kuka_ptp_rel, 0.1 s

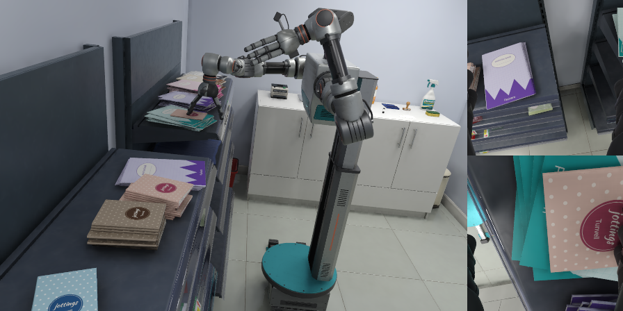R joints 85 -7 -78 75 80 -101 88, 589 124 1150, 4 0 -100, 99 -13 4, 126, tips 0 -76 145, 23 75 146, 0 75 146, -23 75 146. L joints -8 82 73 113 -89 96 -91, 402 508 1476, 85 -4 -53, -18 -96 -22, 126, tips 0 76 145, 23 -74 147, 0 -74 147, -23 -74 147. Torso joints 824. Base. Camera 432 1747 1655, 1 -92 -40, -99 -5 9

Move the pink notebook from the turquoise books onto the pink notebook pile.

R: PTP_REL {A1 1.06, A2 0.76, A3 -1.44, A4 2.71, A5 1.91, A6 0.96, A7 2.40}
L: PTP_REL {A1 0.03, A2 0.09, A3 0.04, A4 -0.08, A5 0.05, A6 0.05, A7 0.01}
